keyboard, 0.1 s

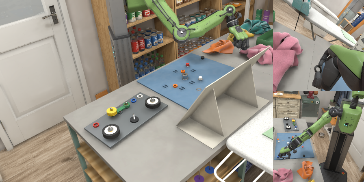R 513 673 1370, -1 100 0, 40 0 -92, 10, tips 17 29 107, 18 63 108, 6 45 65, -10 43 57. Base. Camera 760, -6 54 84, 99 12 0

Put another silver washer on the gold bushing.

> x10 B 0 0 -1.3
